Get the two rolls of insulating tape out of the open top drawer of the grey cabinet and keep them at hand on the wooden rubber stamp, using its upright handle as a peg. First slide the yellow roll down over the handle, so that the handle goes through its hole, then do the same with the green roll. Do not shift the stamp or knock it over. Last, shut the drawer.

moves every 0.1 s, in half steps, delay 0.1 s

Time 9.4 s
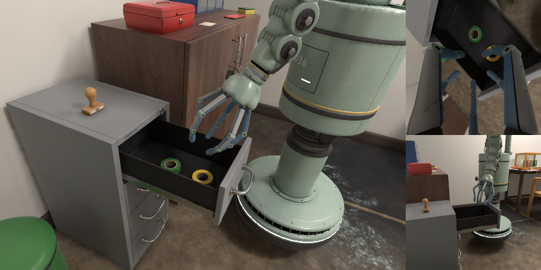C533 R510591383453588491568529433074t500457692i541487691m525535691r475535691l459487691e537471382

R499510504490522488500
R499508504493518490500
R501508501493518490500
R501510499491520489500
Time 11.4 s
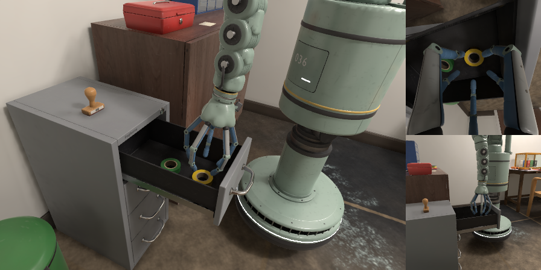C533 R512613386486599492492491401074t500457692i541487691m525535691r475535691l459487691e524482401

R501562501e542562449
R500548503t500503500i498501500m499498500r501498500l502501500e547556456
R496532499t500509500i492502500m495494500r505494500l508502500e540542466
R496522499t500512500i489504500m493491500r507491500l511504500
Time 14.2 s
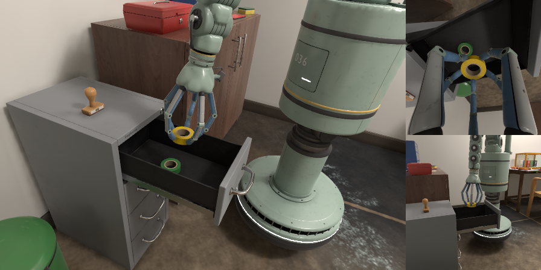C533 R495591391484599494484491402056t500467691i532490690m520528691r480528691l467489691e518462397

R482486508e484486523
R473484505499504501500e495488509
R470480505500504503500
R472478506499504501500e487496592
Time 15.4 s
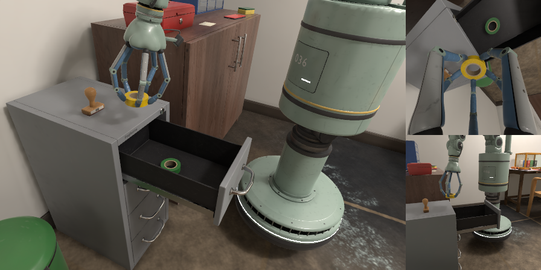C533 R460571403481598496464489407056t500467691i532490690m520528691r480528691l467489691e510455412

R403450530496516504500
R405450531496516504500e479532455
R407450528500514503500e471534429
R412454524504514496500e460550426
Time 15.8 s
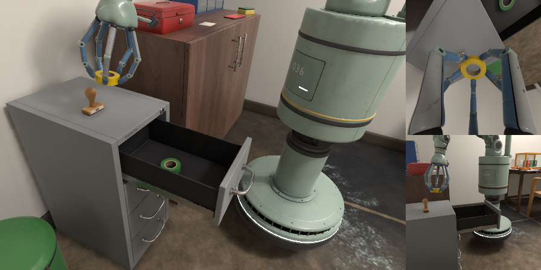C533 R441560409473596493456481412056t500467691i532490690m520528691r480528691l467489691e505456424

R410456528507514493500e450564434
R398452530507516493500e439570451
R393448534e435564461
Re434564462
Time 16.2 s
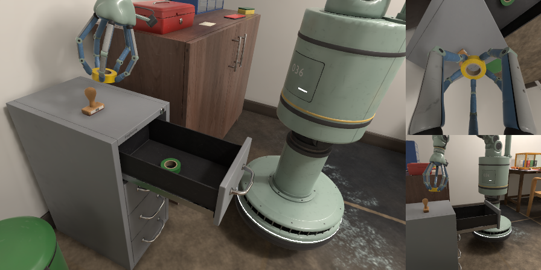C533 R441560409473596492456481412056t500467691i532490690m520528691r480528691l467489691e505455424

R391446534e434564462
R391446534e434564462
Re434564462
Re434564462
Re434564462
Re434564462
R500500500500500500500
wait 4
R500498500499500501500
R501496499499500504500
R506494497496500510500
R507492498496500516500
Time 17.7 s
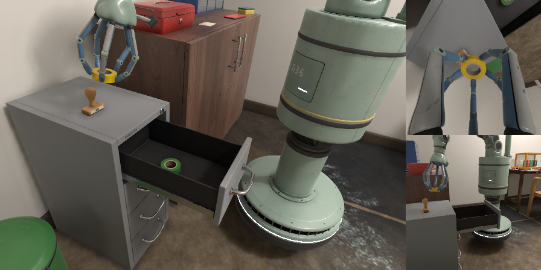C533 R441560409472596492456480413056t500467691i532490690m520528691r480528691l467489691e505455424

R509490503496502519500e536484488
R507490501495502520500e538490486
R507492504492502520500e533490482
R507490501493502519500t500515496i478508493m487480493r514482494l522507494e528486479
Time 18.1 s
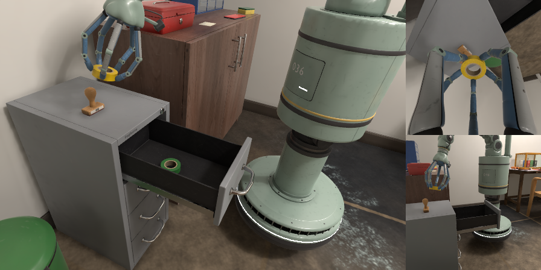C533 R442558409460591489459471414056t500467691i532490690m520528691r480528691l467489691e512451421

R508492500495502517500e525490479
R507488501496502516500
R513498498498502511500
R513494498498502511500
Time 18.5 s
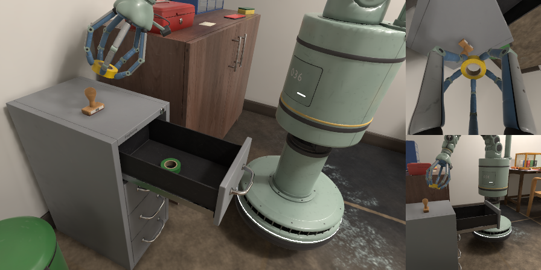C533 R442556409448584486462462416056t500467691i532490690m520528691r480528691l467489691e516449419

R507494501498502514500e552534448
R502496507498502514500
R506508503498500511500e541544465
Re528540479
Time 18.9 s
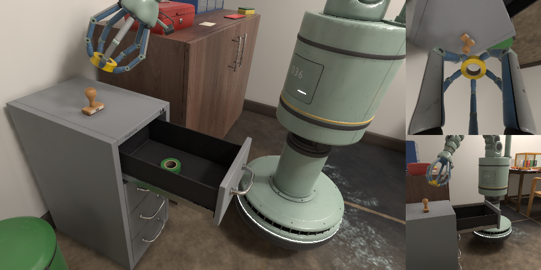C533 R442551409441580485464458417056t500467691i532490690m520528691r480528691l467489691e521448415

hold
R499500499
hold
hold
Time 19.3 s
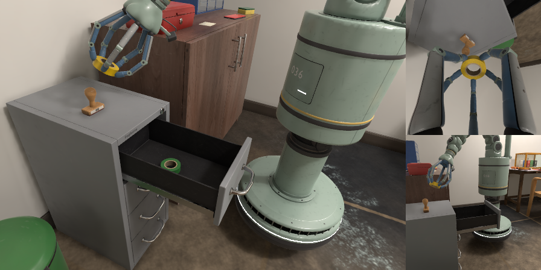C533 R443554410439578485465457417056t500467691i532490690m520528691r480528691l467489691e525453412

R501502499503502500500
R501500499507504501500m487480494r514482494
R500500497514506502500m487480494r514482494
R498500496521508504500m487480494r514482494
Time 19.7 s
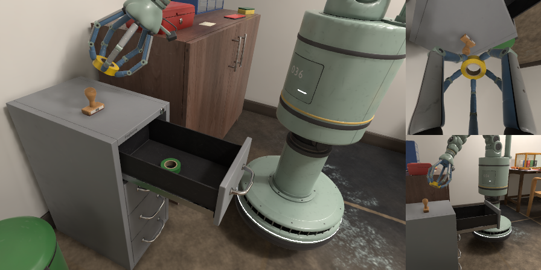C533 R443554409439578487464458416056t500467691i532490690m520528691r480528691l467489691e525453410

R498500493528510505500m487480493r514482494
R497498492530510503500m487480493r514482494
R490492490523508499500m487480493r514482494l522506494
R489496498511504494500m487480493r514482494
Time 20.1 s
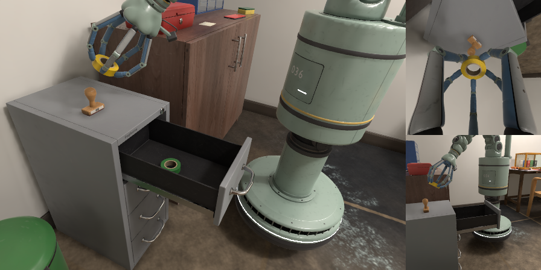C533 R442554410437577504460472413056t500467691i532490690m520528691r480528691l467489691e526453402

R489498500505502491500m487480493r514482494
R489498500504502490500m487480493r514482494
R489498498504502490500m487480493r514482494
R484496499501502490500m487480493r514482494l522506494
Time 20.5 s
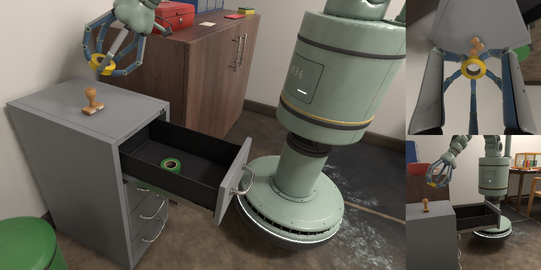C533 R440553410441580510457480412056t500467691i532490690m520528691r480528691l467489691e518448405

R484498502500502489500m487480493r514482494l522506494
R487502507500502486500m487480493r514482494l522506494
R486500509500502486500m487480493r514482494l522506494
R486500506498500487500m487480493r514482494l522506494
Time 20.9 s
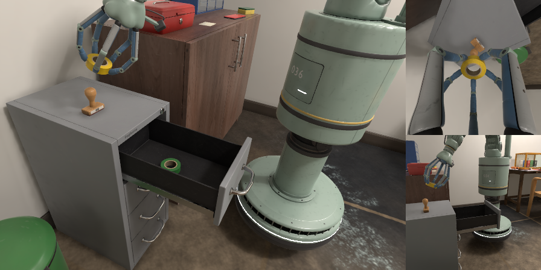C533 R438554411449585511454484413056t500467691i532490690m520528691r480528691l467489691e513448412

R478502512494500483500m487480493r514482494l522506494
R465500517489502479500m487480493r514482494l522506494
R458496513487502479500m487480493r514482494l522506494
R459498508485500481500m487480493r514482494l522506494e454544511
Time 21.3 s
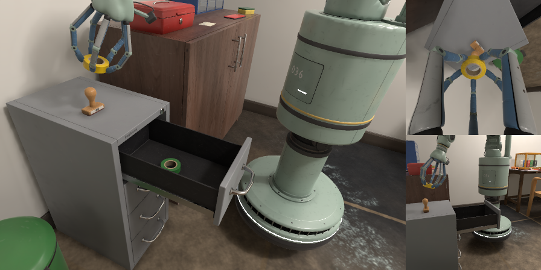C533 R434554413461592507451486414056t500467691i532490690m520528691r480528691l467489691e508453414

R466500504487498482500m487480493r515482494l522506494e454548517
R475500501490498488500m487480493r515482494l522506494e465546517
R486500498493500493500m487480493r515482494l522506494
R494500500497500497500m487480493r515482494l522506494
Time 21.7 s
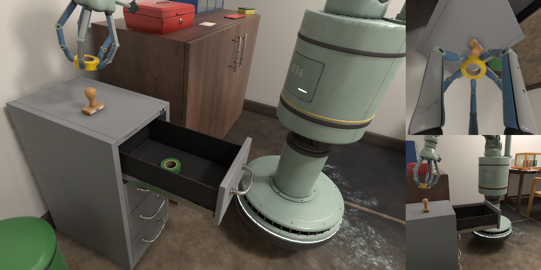C533 R428554414473596498450484415056t500467691i532490690m520528691r480528691l467489691e499463417

Rm487480493r515482493l522506494
Rm487480493r515482493l522506494
Rm487480493r515482493l522506494
Rm487480493r515482493l522506494
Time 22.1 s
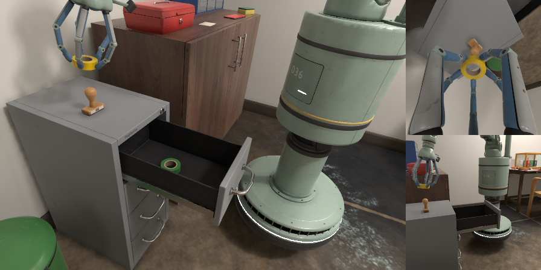C533 R427554414474597497449484415056t500467691i532490690m520528691r480528691l467489691e498465418

R500504500m487480493r515482493l522506494
R500512500m487480493r515482493l522506494
R500528500m487480493r515482493l522506494
R500542503m487480493r515482493l522506494
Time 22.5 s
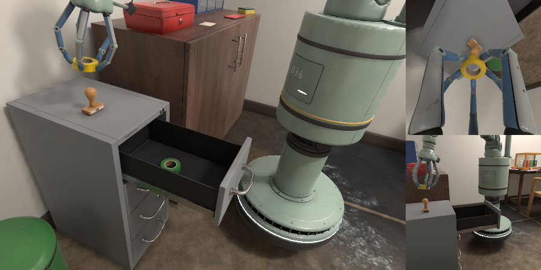C533 R427556414474597497449484415056t500467691i532490690m520528691r480528691l467489691e498466418

R502552504m487480493r515482493l522506494
R503556503m487480493r515482493l522506494
R501550501m487480493r515482493l522506494
R499540499m487480493r515482493l522506494
